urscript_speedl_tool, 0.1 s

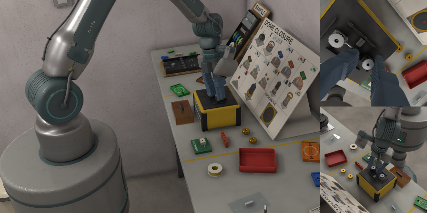R 136 690 1128, 12 98 -17, 57 -21 -79, 28. Camera 806, -6 53 84, 99 10 0

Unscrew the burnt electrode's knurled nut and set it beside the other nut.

speedl(in_tool([0.000, 0.004, 0.000, 0.01, -0.03, 0.13]), a=5)
rq_move(168)
